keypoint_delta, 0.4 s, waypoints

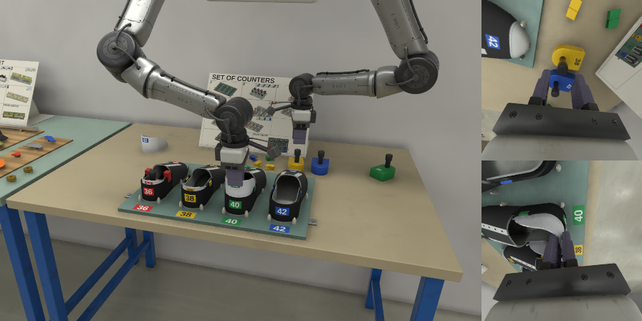R -5 420 857, 3 100 8, -19 8 -98, 8. L 200 417 1171, 0 100 0, 7 0 100, 38. Base. Camera 538, 1 39 92, 100 -2 0

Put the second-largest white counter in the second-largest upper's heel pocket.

R503523515494503474497499488 L500500500 B500500500
